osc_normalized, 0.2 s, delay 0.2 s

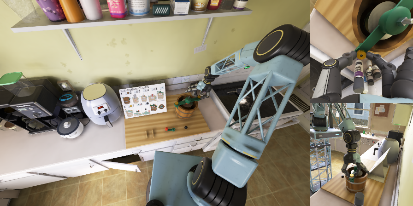R 749 -101 218, 3 3 -100, 45 89 3, 24, tips 0 -25 176, 30 123 158, 0 22 178, -30 124 158. Camera 14 213 1027, 60 8 -80, 13 -99 0

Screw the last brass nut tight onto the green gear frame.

[0.000, -0.002, -0.003, -0.005, 0.001, -0.606, 0.89, 0.000, 0.000, 0.000, 0.000, -0.031, 0.025, 0.000, 0.000, 0.000, 0.000, -0.036, 0.024]
